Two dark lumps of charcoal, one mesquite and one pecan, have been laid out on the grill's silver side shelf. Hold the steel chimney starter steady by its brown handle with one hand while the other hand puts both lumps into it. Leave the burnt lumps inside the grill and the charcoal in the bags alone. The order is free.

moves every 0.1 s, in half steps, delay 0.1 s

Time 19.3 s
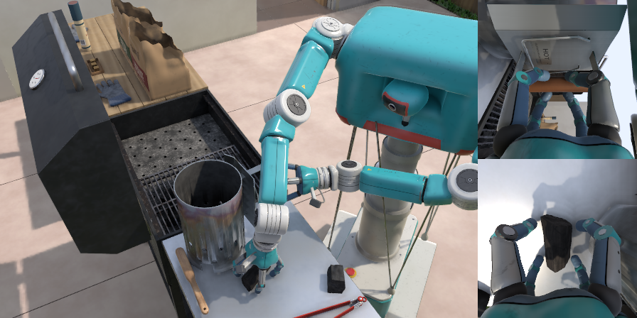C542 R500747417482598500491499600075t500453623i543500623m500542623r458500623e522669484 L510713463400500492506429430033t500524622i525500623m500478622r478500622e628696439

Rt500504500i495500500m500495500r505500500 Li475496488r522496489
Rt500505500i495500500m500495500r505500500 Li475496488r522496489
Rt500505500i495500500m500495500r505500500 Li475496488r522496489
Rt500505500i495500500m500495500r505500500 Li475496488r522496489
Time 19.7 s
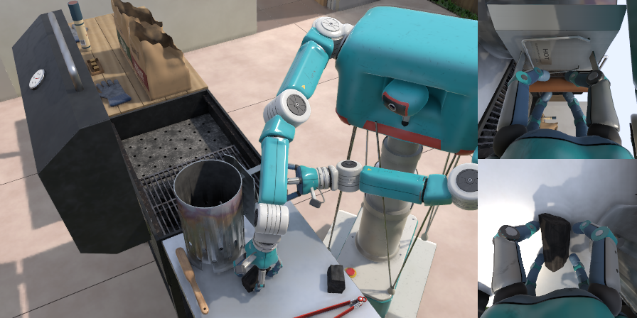C542 R500748417482598500491499600065t500459623i537500623m500537623r463500623e522669484 L510713463400500492506429430033t500524622i525500623m500478622r478500622e628696439

Rt500505500i495500500m500500501r505500500 Li475496488r522496489
Rt500505500i495500500m500501500r499500500 Li475496488r522496489
Rt500506500i494500500 Li475496488r522496489
Rt500504499i494500498m500493498r506500499 Li475496488r522496489
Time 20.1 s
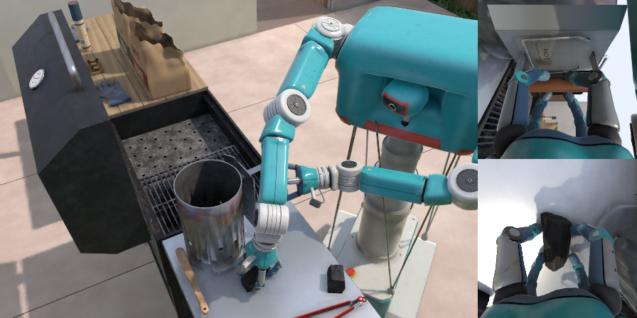C542 R500747417482598499491499600062t500463624i534500624m500538624r464500623e522669484 L510713463400500492506429430033t500524622i525500623m500478622r478500622e628696439

Rt500510497i485500495m500482495r516500496 Li475496488r522496489
Rt500517494i476500490m500473491r525500491 Li475496488r522496489
Rt500518494i474500489m500474491r525500491 Li475496488r522496489
Ri475500490m500477492 Li475496488r522496489
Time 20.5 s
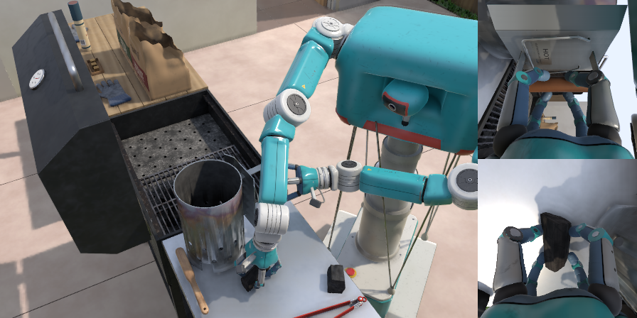C542 R500747417481598499491499600053t500466622i531500622m500532622r468500622e522669484 L510713463400500492506429430033t500524622i525500623m500478622r478500622e628696439

Li475496488r522496489
Li475496488r522496489
Li475496488r522496489
Li475496488r522496489
Li475496488r522496489
Li475496488r522496489
R502494501 Li475496488r522496489
R504478501 Li475496488r522496489
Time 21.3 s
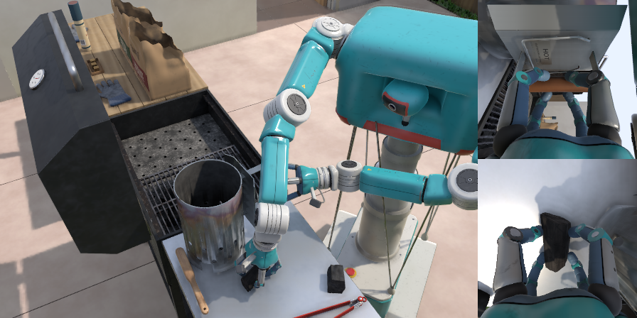C542 R500747417481598499491499600052t500466622i530500622m500532622r468500622e522669484 L510713463400500492506429430033t500524622i525500623m500478622r478500622e628696439

R506456500 Li475496488r522496489
R507434498i480500492m501479492 Li475495488r522495489
R508418496 Li475495488r522495489
R506404496 Li475495488r522495489
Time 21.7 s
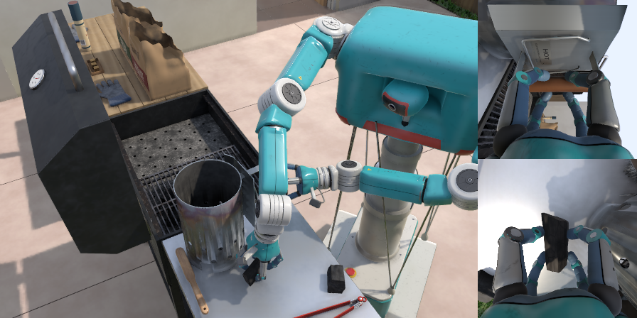C542 R501737417481598499491499600050t500467622i527500622m500531623r470500621e519661485 L510713463400500492506429430033t500524622i525500623m500478622r478500622e628696439

R504396495498500499500 Li475495488r522495489
R500396494496500499500 Li475495488r522495489
R499396491494500498500 Li475495488r522495489
R499396491494500498500 Li475495488r522495489
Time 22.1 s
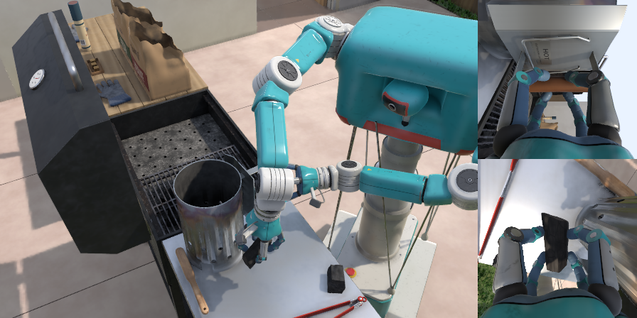C542 R501715415482598497491501600050t500467622i527500622m500531623r470500621e516647487 L510713463400500492506429430033t500524622i525500623m500478622r478500622e628696439

R497396490494500498500 Li475495488r522495489
R495394492494500498500 Li475495488r522495489
R493396495 Li475495488r522495489
R487396501496498499500 Li475495488r522495489
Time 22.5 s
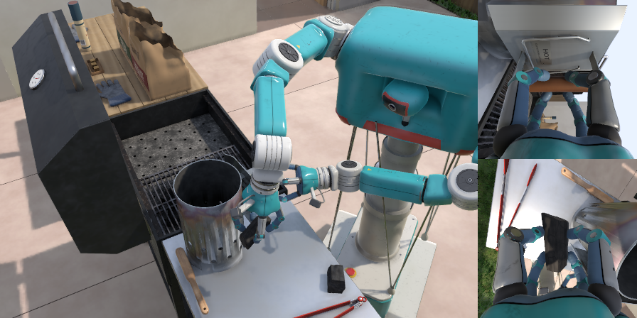C542 R500693413483598493491505599050t500467622i527500622m500531623r470500621e517637488 L510713463400500492506429430033t500524622i525500623m500478622r478500622e628696439

R477406515494498498500 Li475495488r522495489
R459418536494500498500 Li475495488r522495489
R446442552496500499500e453452557 Li475495488r522495489
R439468567496500499500i482500493m501478491r521500493 Li475495488m500523488r522495489
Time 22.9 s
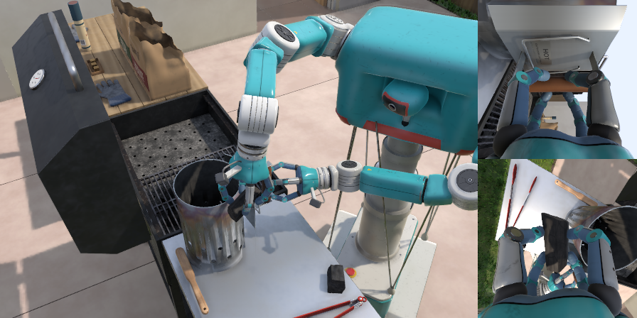C542 R493675417485598490490509599050t500467622i527500622m500531623r470500621e514628493 L510713463400500492506429430033t500524622i525500623m500478622r478500622e628696439

R437492570496500499500 Li475495488r522495489
R442506568495500496500 Li475495488r522495489
R450514560 Li475495488m500522489r522495489
R457514552496500499500 Li475495488r522495489
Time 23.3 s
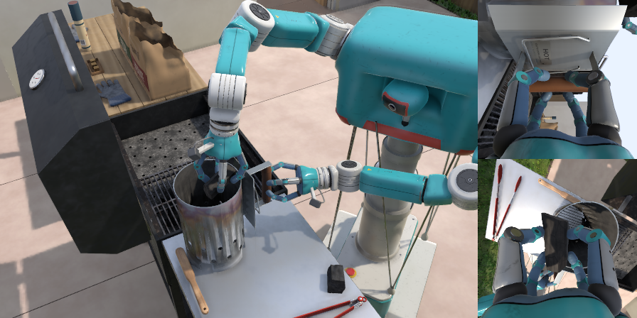C542 R480674431486598486490512599050t500467622i527500622m500531623r470500622e501622509 L510713463400500492506429430033t500524622i525500623m500478622r478500622e628696439

R464510544 Li475495488m500523488r522495489
R471508536498500499500 Li475495488r522495489
R480504525 Li475495488r522495489
R491500514 Li475495488m500522489r522495489
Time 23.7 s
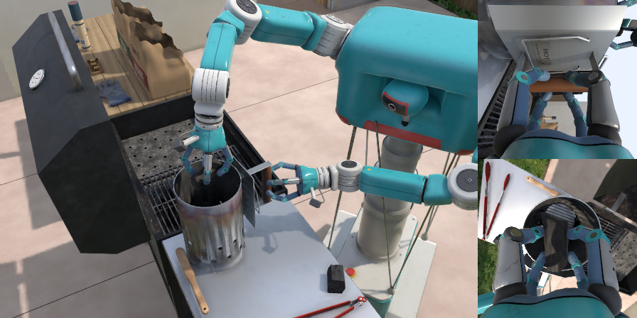C542 R472677440487598485490514599050t500467622i527500622m500531623r470500622e494622519 L510713463400500492506429430033t500524622i525500623m500478622r478500622e628696439

Li475495488r522495489
Li475495488r522495489
Li475495488m500523488r522495489
R502506501 Li475495488r522495489
R501522503 Li475495488r522495489
R502542505 Li475495488r522495489
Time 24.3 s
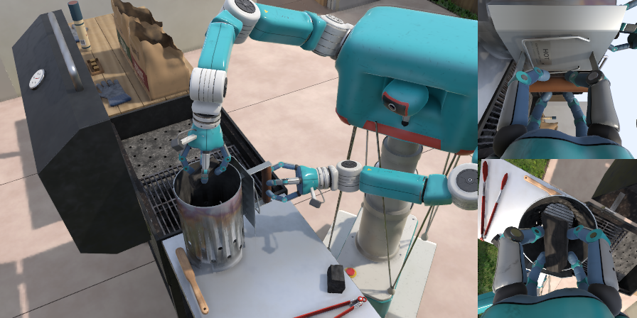C542 R472678441487598485490514599050t500467622i527500622m500531623r470500622e493622520 L510713463400500492506429430033t500524622i525500623m500478622r478500622e628696439

R502556507497500501500 Li475495488m500522489r522495489
R502566507e490518505 Li475495488r522495489
R502570507e493520497 Li475495488r522495489
R503570503 Li475495487m500523488r522495488
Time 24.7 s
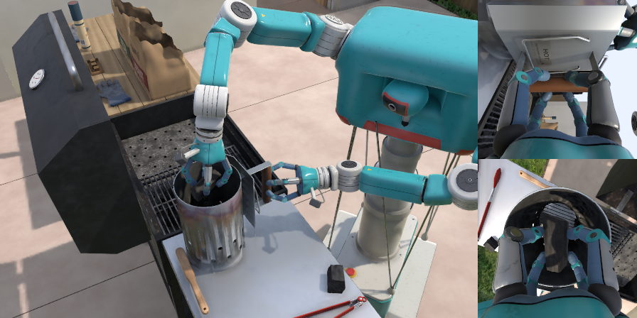C542 R472690442486598484490515598050t500467622i527500622m500531623r470500622e491626521 L510713463400500492506429430033t500524622i525500623m500478622r478500622e628696439

R501568503 Li475495487r522495488
R499568502 Li475495488m500522489r522495489
R501570503 Li475495488r522495489
R502570501 Li475495487r522495488
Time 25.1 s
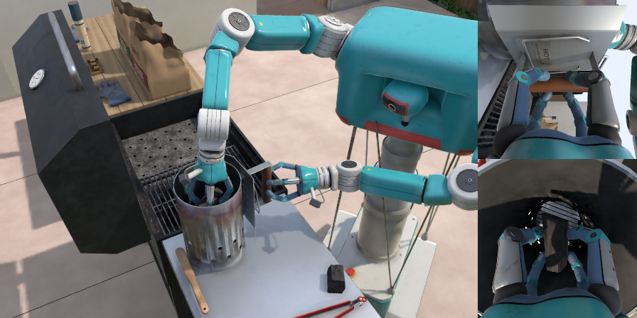C542 R472708442487598484490515598050t500467622i527500622m500531623r470500622e489634519 L510713463400500492506429430033t500524622i525500623m500478622r478500622e628696439

R502568501 Li475495487m500523488r522495488
R501562503 Li475495488r522495489
R499552502 Li475495488r522495489
R499540502 Li475495488m500522489r522495489
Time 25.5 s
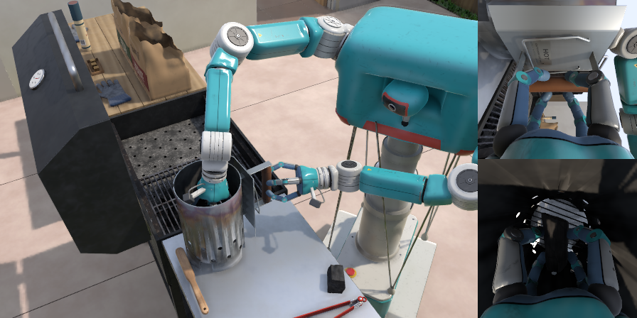C542 R472721442487598484490515598050t500467622i527500622m500531623r470500622e489640517 L510713463400500492506429430033t500524622i525500623m500478622r478500622e628696439

R502530501 Li475495488r522495489
R502518501 Li475495487r522495488
Lt500487494i475495487m500523488r522495488
R501498503 Li475495488r522495489
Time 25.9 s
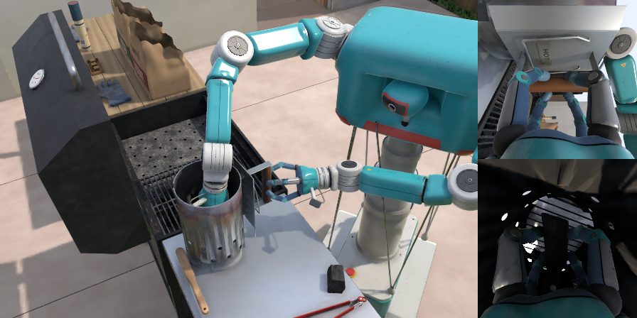C542 R472729442487598484490515598050t500467622i527500622m500531623r470500622e489644515 L510713463400500492506429430033t500524622i525500623m500478622r478500622e628696439

Li475495488r522494489
Li475494487r522494488
R499500502t500508498i490500497m500487496r512500497 Li475494487r522494488
Rt500501500i499500500m500499500r501500500 Li475494487r522494488
R502502501t500499500i501500500m500501500r499500500 Li475494487r522494488
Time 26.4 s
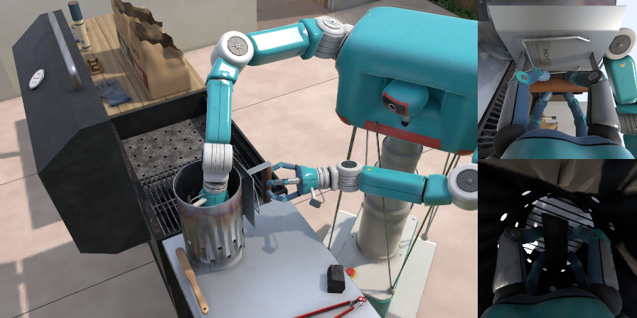C542 R472729442486598483490515598051t500467622i527500622m500532623r469500622e489644515 L510713463400500492506429430033t500524622i525500623m500478622r478500622e628696439

Rt500497500i503500500m500503500r498500500 Li475494487r522494488
Rt500496500i504500500m500504500r497500500 Li475494488r522494489
Rt500492500i512500500m500509500r492500500 Li475494488r522494489
Rt500482501i522500501m500519500r481500501 Li475494487r522494488
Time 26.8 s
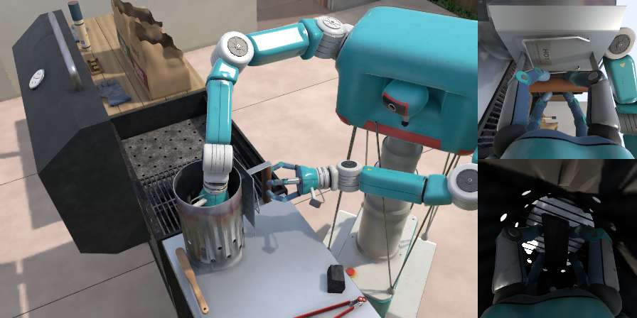C542 R472729442487598484490515598058t500464622i530500622m500535623r466500622e489644515 L510713463400500492506429430033t500524622i525500623m500478622r478500622e628696439

Rt500477500i527500501m500526499r473500500 Li475494487r522494488
R500486500t500482501m500520500r479500501 Li475494488m500522489r522494489
R499468502t500491500i513500500m500511500r488500500 Li475494488r522494489
R501446503 Li475494488r522494489
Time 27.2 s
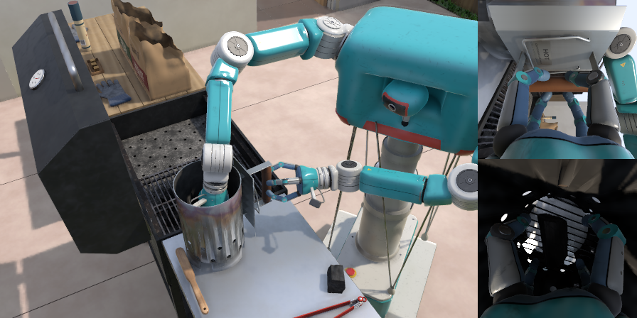C542 R472728442487598484490515598103t500441623i556500623m500558623r442500623e489644515 L510713463400500492506429430033t500524622i525500623m500478622r478500622e628696439

R502424501e502458511 Li475494487m500523488r522494488
R502410501e505450515 Li475494488r522494489
R502398501 Li475494487r522494488
R502390501 Li475494487r522494488
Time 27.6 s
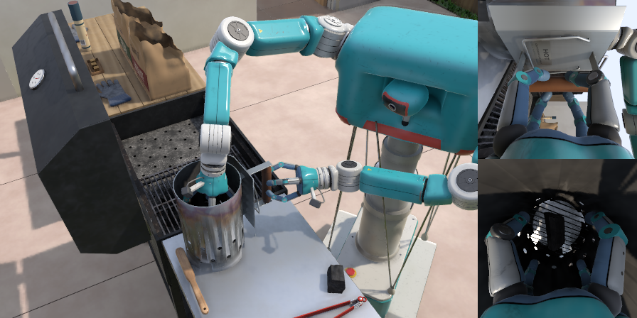C542 R472709442486598484490515598106t500441623i559500623m500560623r441500623e489633519 L510713463400500492506429430033t500524622i525500623m500478622r478500622e628696439

R502386501 Li475494488r522494489
R504388500 Li475494488r522494489
R507388498 Li475494488m500522489r522494489
R526402488503502499500 Li475494488r522494489
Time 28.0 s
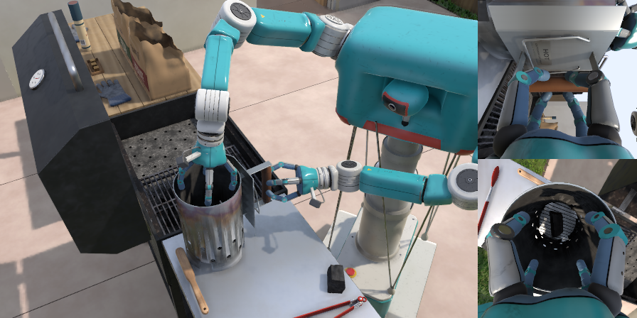C542 R472688442486598484490515598106t500441623i559500623m500560623r441500623e491626521 L510713463400500492506429430033t500524622i525500623m500478622r478500622e628696439

R559430473503504497500 Li475494488r522494489
R584460459503506497500e540474455 Li475494487m500523488r521494488
R595480452503506497500 Li475494487r521494488
R599492452503508497500 Li475494488m500522489r521494489
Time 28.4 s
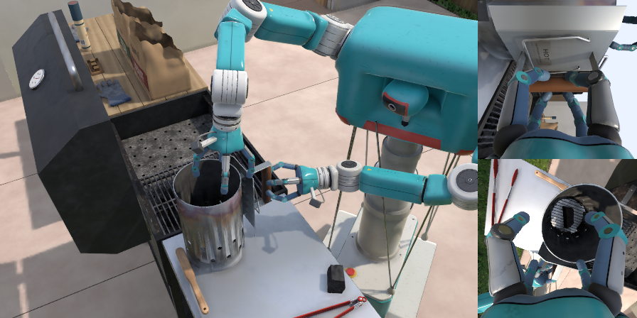C542 R486675435488598486494513599106t500441623i559500623m500560623r441500623e497619516 L510713463400500492506429430033t500524622i525500623m500478622r478500622e628696439

R600498450504508495500 Li475494488r521494489
R599498452504508495500 Li475494487r521494489
R599498452503508497500 Li475494487r521494489
R599500452503508497500 Li475494487r521494489
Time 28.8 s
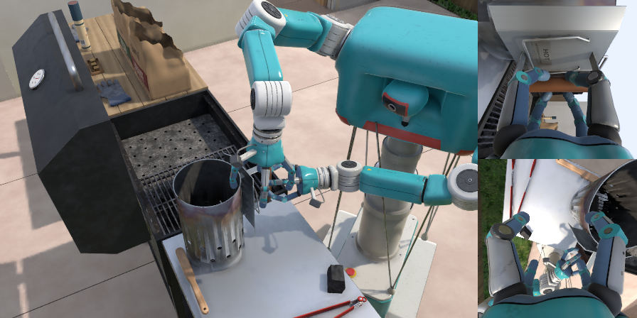C542 R507675424490599490500510600106t500441623i559500623m500560623r441500623e507619504 L510713463400500492506429430033t500524622i525500623m500478622r478500622e628696439

R601506452504506495500 Li475494487r521494489
R597520457504506495500 Li475494487r521494489
R591538463504508495500 Li475494487r521494489
R584554470501508496500 Li475494487m500523488r521494489
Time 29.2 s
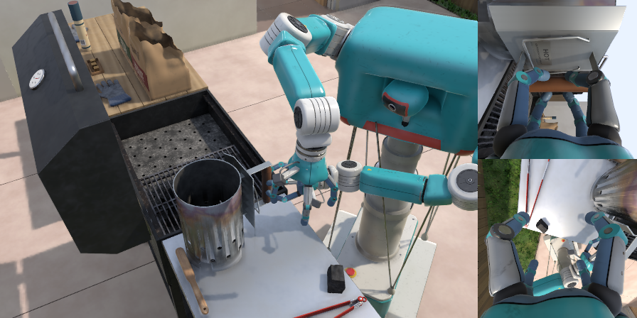C542 R528679414493600494506506600106t500441623i559500623m500560623r441500623e521622491 L510713463400500492506429430033t500524622i525500623m500478622r478500622e628696439

R572572478501508496500 Li475494487r521494489
R555586489504506495500 Li475494487m500522489r521494489
R541598498504506495500e516546480 Li475494487r521494489
R531600503503508497500 Li475494487r521494489
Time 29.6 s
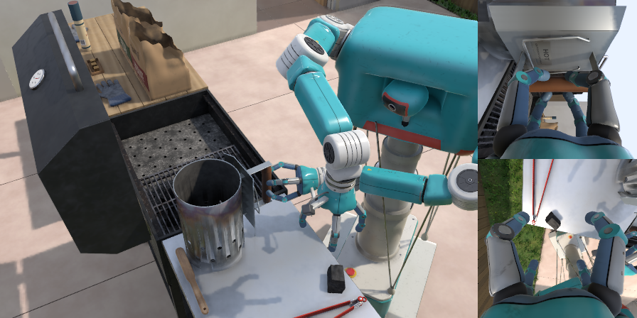C542 R543696410496600497511503599106t500441623i559500623m500560623r441500623e530632483 L510713463400500492506429430033t500524622i525500623m500478622r478500622e628696439

R528600506503508497500 Li475494487r521494489
R523596507501506496500 Li475494487r521494489
R519588505501506496500 Li475494487r521494489
R513574505501506496500 Li475494487r521494489
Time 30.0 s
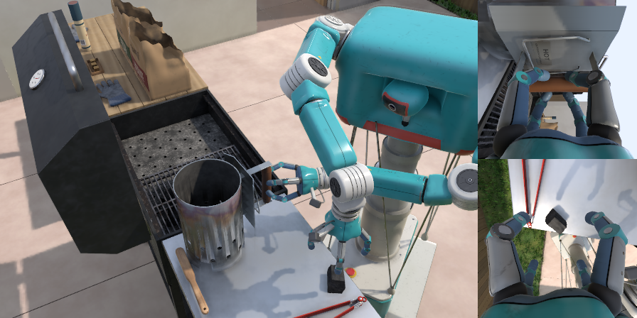C542 R549720411499600500517500598106t500441623i559500623m500560623r441500623e533646479 L510713463400500492506429430033t500524622i525500623m500478622r478500622e628696439

R511562504 Li475494487r521494489
R507550503 Li475494487r521494489
R504538501 Li475494487r521494489
R502524501 Li475494487r521494489
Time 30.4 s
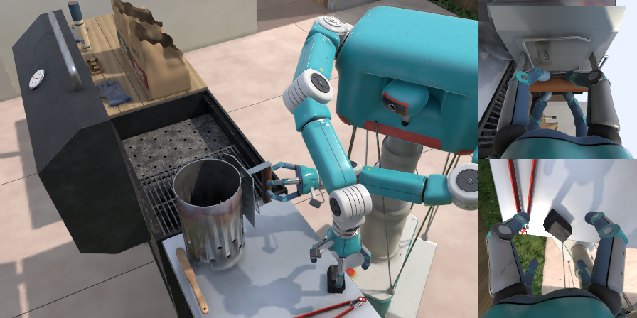C542 R551732412500600500519500598106t500441623i559500623m500560623r441500623e534654478 L510713463400500492506429430033t500524622i525500623m500478622r478500622e628696439

R501510503 Li475494487r521494489
R499500502 Li475494487r521494489
Li475494487r521494489
Li475494487r521494489
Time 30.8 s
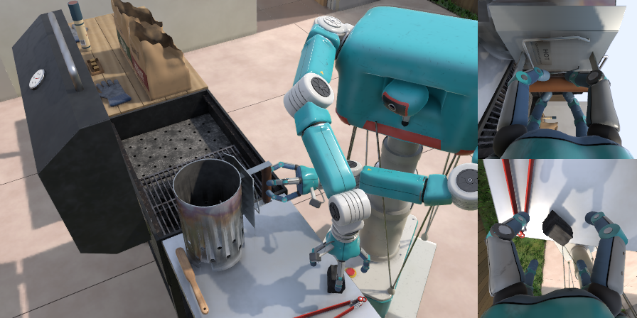C542 R550734412500600500519500598106t500441623i559500623m500560623r441500623e535655478 L510713463400500492506429430033t500524622i525500623m500478622r478500622e628696439

R500506500500502500500t500506500i496500500m500495500r505500500 Li475494487r521494489
R497524501500508500500 Li475494487r521494489
R497538501500510500500t500505500i495500500 Li475494487r521493489
R499542502500508500500i495500500m500495500r505500500 Li475494487r521493489
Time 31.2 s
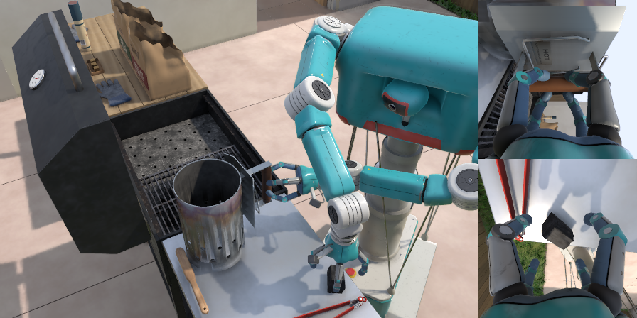C542 R550739412500600500523500597096t500446623i556500623m500556623r445500623e536659478 L510713463400500492506429430033t500524622i525500623m500478622r478500622e628696439

R499538502499506502500i495500500m500495500r505500500 Li475494487r521493489
R499532502t500501500i495500500m500495500r505500500 Li475494487r521493489
R502520501500500500500t500502500i495500500m500495500r505500500 Li475494487r521493489
Rt500503500i495500500m500495500r505500500 Li475493487r521493489
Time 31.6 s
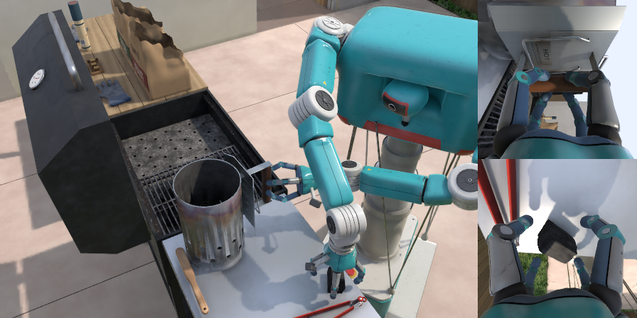C542 R550746412500600500526500597091t500447623i551500623m500551623r449500623e538664478 L510713463400500492506429430033t500524622i525500623m500478622r478500622e628696439

R502498501t500504500i495500500m500495500r505500500 Li475493487r521493489
Rt500504500i495500500m500495500r505500500 Li475493487r521493489
Rt500504500i495500500m500495500r505500500 Li475493487r521493489
Rt500503500i495500500m500495500r505500500 Li475493487r521493489
Rt500504500i495500500m500495500r505500500 Li475493487r521493489
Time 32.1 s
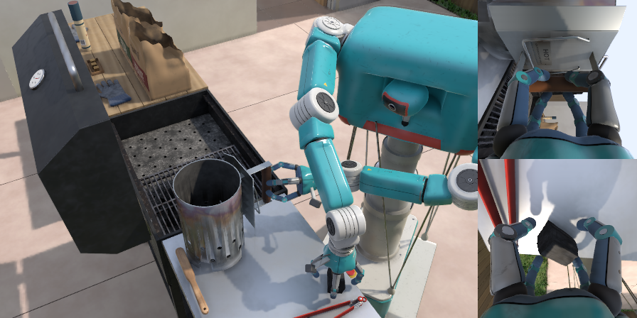C542 R550746412500600500526500597079t500452623i544500623m500544623r456500623e538665478 L510713463400500492506429430033t500524622i525500623m500478622r478500622e628696439

Rt500504500i495500500m500495500r505500500 Li475493487r521493489
Rt500505500i495500500m500495500r505500500 Li475493487r521493489
Rt500505500i495500500m500495500r505500500 Li475493487r521493489
Rt500505500i495500500m500495500r505500500 Li475493487r521493489
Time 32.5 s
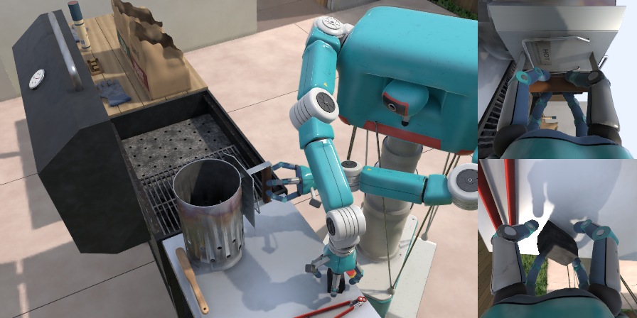C542 R550746412500600500526500597069t500457623i539500623m500539623r461500623e538665478 L510713463400500492506429430033t500524622i525500623m500478622r478500622e628696439

Rt500505500i495500500m500495500r505500500 Li475493487r521493489
Rt500505500i495500500m500495500r505500500 Li475493488r521493490
Rt500505500i495500500m500495500r505500500 Li475493488r521493490
Rt500505500i495500500m500495500r505500500 Li475493487r521493490
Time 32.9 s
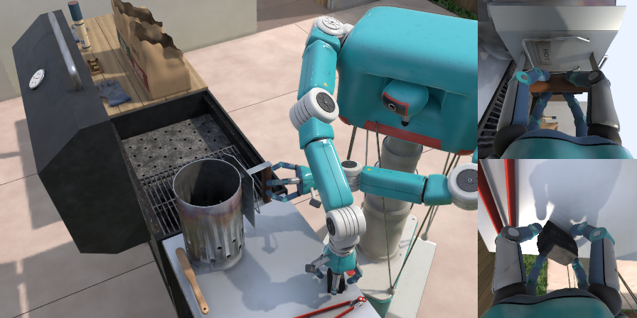C542 R550746412500600500526500597059t500462623i535500623m500534623r466500623e538665478 L510713463400500492506429430033t500524622i525500623m500478622r478500622e628696439

Rt500505500i495500500m500495500r505500500 Li475493487r521493489
Rt500505500i495500500m500495500r505500500 Li475493487r521493489
Rt500501500i495500500m500499500r505500500 Li475493487r521493489
Ri495500500r501500500 Li475493487r521493489
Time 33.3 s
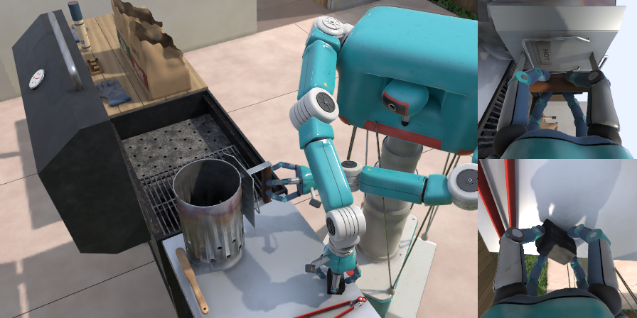C542 R550746412500600500526500597050t500467624i528500623m500531624r471500623e538665478 L510713463400500492506429430033t500524622i525500623m500478622r478500622e628696439

Ri495500500 Li475493487r521493489
Rt500502499i499500499m500498499r502500499 Li475493487r521493489
Rt500508498i491500497m500489497r512500496 Li475493487r521493489
Rt500515495i482500492m500479492r521500491 Li475493487r521493489
Rt500519493i475500488m500473488r527500487 Li475493487r521493489
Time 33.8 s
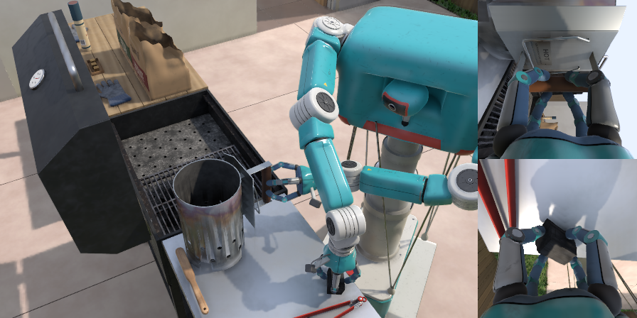C542 R550746412500600500526500597050t500467623i526500623m500530623r472500623e538665478 L510713463400500492506429430033t500524622i525500623m500478622r478500622e628696439

Rr526500488 Li475493487r521493489
R499490502m500475489 Li475493487r521493489
R499474502 Li475493487r521493489
R499452502 Li475493487r521493489
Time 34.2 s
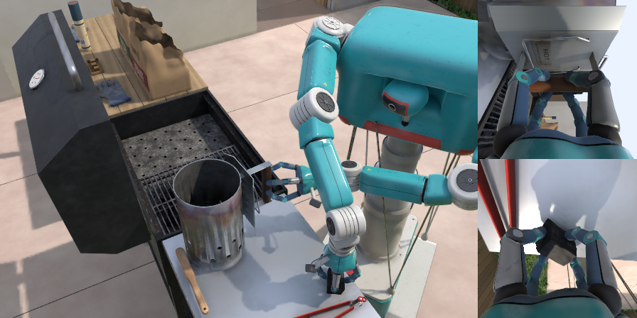C542 R550746412500600500525500597046t500469623i524500623m500528623r474500623e538665478 L510713463400500492506429430033t500524622i525500623m500478622r478500622e628696439

R497432503 Li475493487r521493489
R491418507 Li475493487r521493490
R483406511499500502500 Li475493487r521493490
R477400515499500504500 Li475493487r521493490
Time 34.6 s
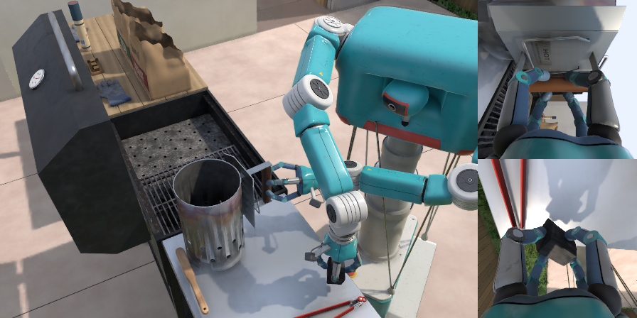C542 R549733412500600500526500597046t500469623i524500623m500528623r474500623e533654479 L510713463400500492506429430033t500524622i525500623m500478622r478500622e628696439

R470398517499500504500e467420524 Li475493487r521493489
R465400519499500504500e471424526 Li475493487r521493489
R464404521498500506500 Li475493487r521493490
R464400521498500506500 Li475493487r521493489
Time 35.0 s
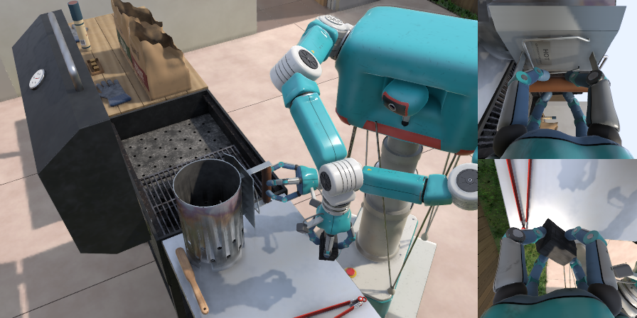C542 R542712415497600499525502597046t500469623i524500623m500528623r474500623e526637483 L510713463400500492506429430033t500524622i525500623m500478622r478500622e628696439

R465400519497500503500 Li475493487m501521489r521493489
R464402521497500503500 Lt500488495i475493487m501522489r521493490
R460406521498500506500 Li475493487r521493490
R452410525498500506500 Li475493487m501522489r521493490
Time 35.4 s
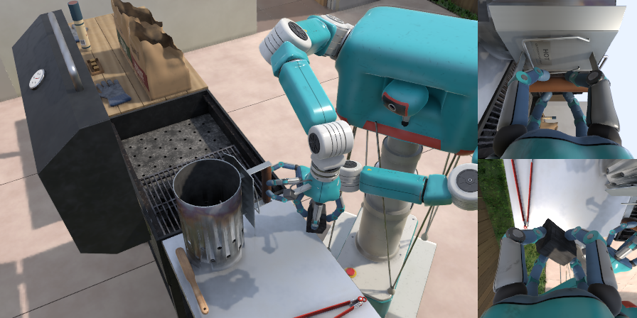C542 R533689420493600496525506597046t500469623i524500623m500528623r474500623e519621493 L510713463400500492506429430033t500524622i525500623m500478622r478500622e628696439

R443418528499500504500 Li475493487m501522489r521493490
R431432530499500504500 Li475493487m501522489r521493490
R419448534498500506500 Li475493488m501522489r521493490
R409466537496500505500 Li475493487m501522489r521493489
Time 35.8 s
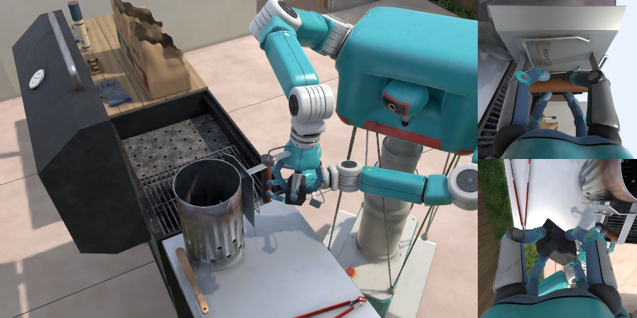C542 R521674425490599495525508597046t500469623i524500623m500528623r474500623e515616499 L510713463400500492506429430033t500525622i525500623m500478622r478500622e628696439

R405484537496500505500e460490545 Li475493487m501522489r521493489
R406498535 Li475493488m501522489r520493490
R408506534499500504500 Li475493487m501522489r520493490
R408514534498500506500 Li475493487m501522489r520492490
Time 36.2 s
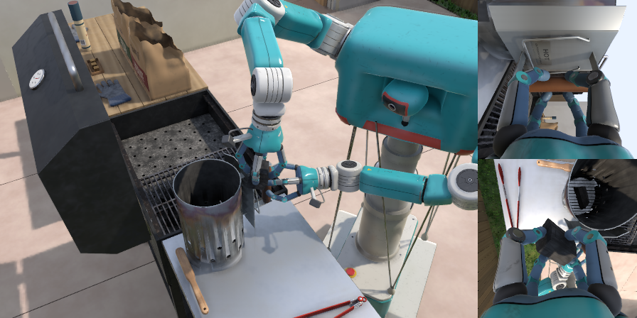C542 R501670432487599492525511596046t500469623i524500623m500528623r474500623e506614509 L510713463400500492506429430033t500525622i525500623m500478622r478500622e628696439

R416514530498500506500m499476490 Li475493487m501521489r520492489
R425512529498500506500 Li475493487m501521489r520492489
R438508524 Li475493487m501522489r520492489
R447508521499500504500 Li475493487m501522489r520492490
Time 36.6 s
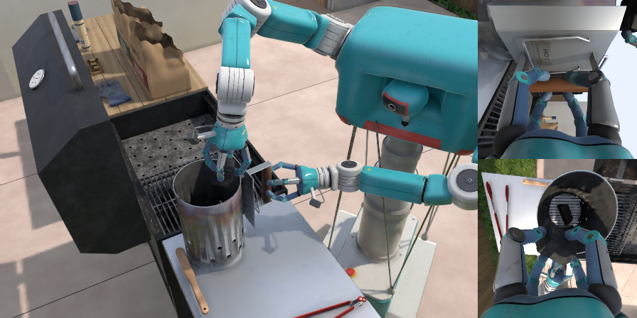C542 R482674438483598491524513596046t500469623i524500623m500528623r474500623e499617516 L510713463400500492506429430033t500525622i525500623m500478622r478500622e628696439

R455506517m499476490r525500489 Li475493487m501522489r520492490
R470502512m499476490 Li475493487m501521489r520492490
R487498506m499476490 Li475493487r520492490
Rm499476490 Li475493487m501522489r520492490
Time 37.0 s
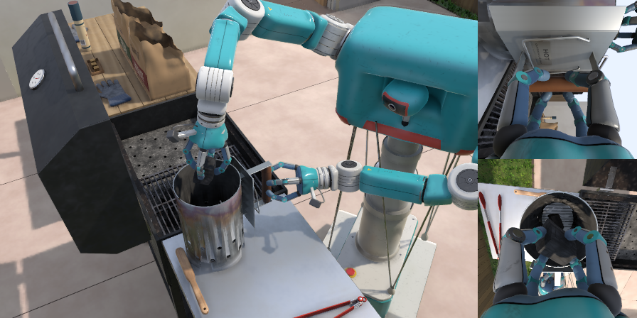C542 R472676442482598490524514596046t500469623i524500623m500528623r474500623e495619519 L510713463400500492506429430033t500525622i525500623m500478622r478500622e628696439

Rm499476490 Li475493487m501522489r520492490
Rm499476490 Li475493487m501522489r520492490
R501506503m498476490 Li475492487m501522489r520492490
R501522503497500501500m498476490 Li475492487m501521489r520492490
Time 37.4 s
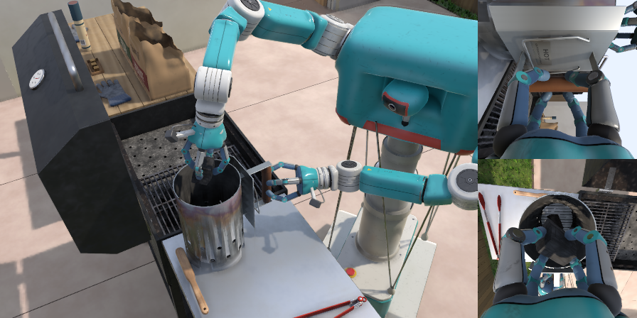C542 R472676442482598490524514596046t500469623i524500623m500528623r474500623e495619519 L510713463400500492506429430033t500525622i525500623m500478622r478500622e628696439

R501540503m498476490 Li475492487m501522489r520492490
R501556503i476500488m498476490 Li475492487m501522489r520492490
R501566503m498476490e493520495 Li475492487m501522489r520492490
R501568503m498476490e494520493 Li475492487m501521489r520492490
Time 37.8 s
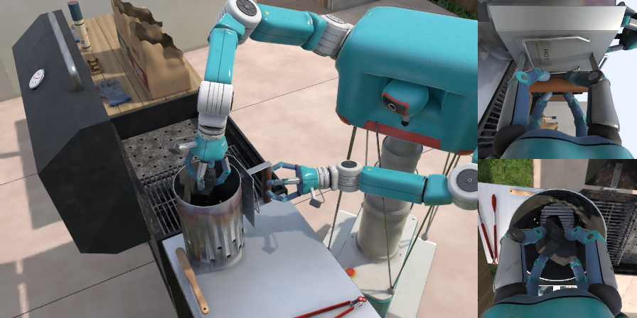C542 R472687442481598489524515596046t500469623i524500623m500528623r474500623e494622519 L510713463400500492506429430033t500525622i525500623m500478622r478500622e628696439

R501570503m498476490 Li475492487r520492490
R501570503m498476490 Li475492487m501522489r520492490
R501568503m498476490 Li475492487m501522489r520492490
R501566503m498476490 Li475492487m501521489r520492490
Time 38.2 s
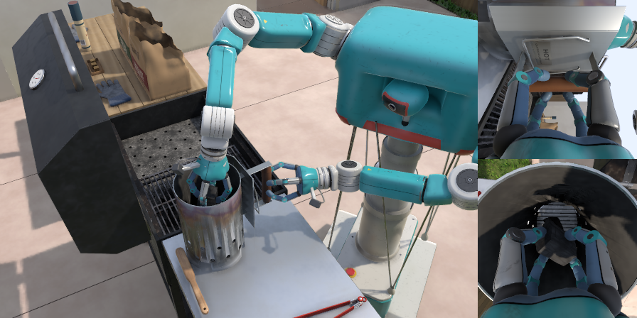C542 R472702442482598489524515596046t500469623i524500623m500528623r474500623e492628517 L510713463400500492506429430033t500525622i525500623m500478622r478500622e628696439

R501562503m498476490 Li475492487m501521489r520492490
R500550500m498476490 Li475492487m501521489r520492490
R500540500m498476490 Li475492487m501522489r520492490
R501530503m498476490 Li475492487m501522489r520492490
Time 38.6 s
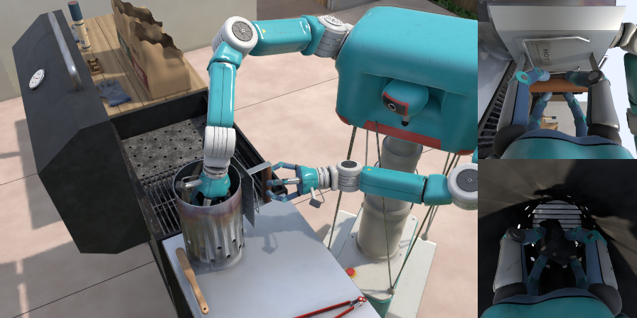C542 R472716442482598489524515596046t500469623i524500623m500528623r474500623e491635515 L510713463400500492506429430033t500525622i525500623m500478622r478500622e628696439

R501518503m498476490 Li475492487m501521489r520492490
R501506503m498476490 Li475492487m501521489r520492490
R502498501m498476490 Li475492487m501522489r520492490
Rm498476490 Li475492487m501522489r520492490
